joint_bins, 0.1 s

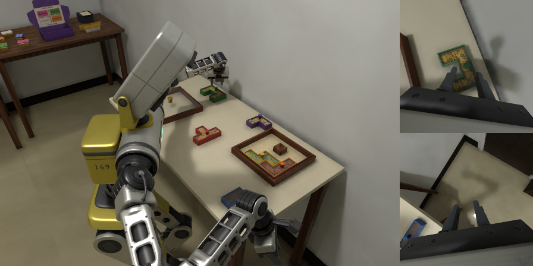R joints 61 75 -53 124 -111 88 56, 430 -329 148, 40 -8 -91, -20 -98 0, 33. L joints 27 74 -11 61 -137 85 65, 358 744 94, -1 48 -88, 100 1 0, 44. Torso joints 341. Base. Camera 208 -778 917, 3 79 -61, 100 -4 -1

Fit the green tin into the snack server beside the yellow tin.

128 128 128 128 128 128 128 76 129 127 128 127 127 127 128 101 128 128 128 128
